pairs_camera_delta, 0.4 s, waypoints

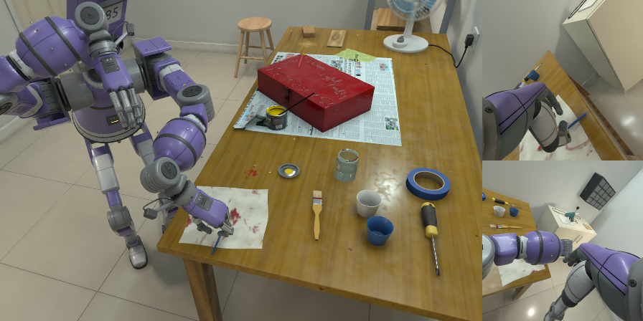R -275 -124 910, 6 77 63, 45 54 -71, 96, tips 15 -12 123, 21 106 124, 4 106 125, -13 107 122. L -65 186 933, 12 65 75, -95 -15 27, 6, tips 17 -32 106, 18 -62 108, 6 -44 74, -10 -40 66. Camera 767, -6 -77 -63

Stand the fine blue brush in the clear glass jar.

R: position x=+0 y=+0 z=+0 | L: position x=+3 y=+35 z=+29 rotation rx=-0.1 ry=+0.0 rz=+0.1 grip=+1 thumb thumb_x=+0 thumb_y=+0 thumb_z=+0 index index_x=+0 index_y=+0 index_z=+0 middle middle_x=+0 middle_y=+0 middle_z=+0 ring ring_x=+0 ring_y=+0 ring_z=+1
